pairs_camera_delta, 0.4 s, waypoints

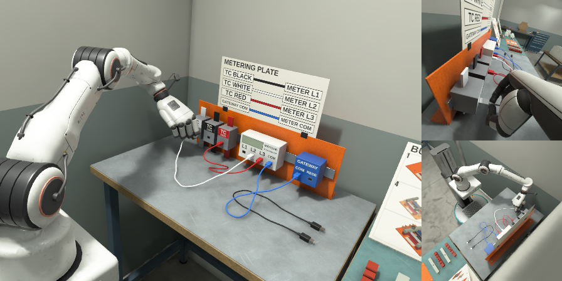R -86 -12 1262, 19 76 62, 66 36 -65, 0, tips 23 55 154, 26 77 157, 9 64 90, -15 61 81, -31 59 73. Base. Camera 596, 8 -90 -42

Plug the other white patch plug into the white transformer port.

position x=-2 y=-5 z=-7 rotation rx=+0.0 ry=+0.0 rz=+0.0 grip=+11 thumb thumb_x=+2 thumb_y=-12 thumb_z=+1 index index_x=-1 index_y=+13 index_z=+0 middle middle_x=+0 middle_y=-2 middle_z=+15 ring ring_x=+0 ring_y=-2 ring_z=+9 little little_x=+1 little_y=-2 little_z=+9 | base forward=+0 left=+0 turn_left=+0.0
